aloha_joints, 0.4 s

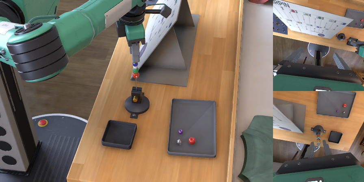R joints 126 42 -113 123 -67 78 54, 455 -163 1063, 1 0 -100, 33 -94 0, 30. L joints 120 31 -81 112 -57 102 -94, 420 81 1219, 0 0 -100, 0 -100 0, 110. Torso joints 605. Camera 652 -1160 1901, -14 70 -70, 99 16 -3
[2.089, 0.541, -1.413, 1.950, -0.992, 1.776, -1.635, 1.00, 2.193, 0.738, -1.971, 2.144, -1.175, 1.369, 0.935, 0.27, 0.605]

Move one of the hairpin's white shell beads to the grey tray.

[2.089, 0.541, -1.413, 1.950, -0.992, 1.776, -1.635, 1.00, 2.192, 0.737, -1.971, 2.143, -1.174, 1.370, 0.934, 0.11, 0.605]
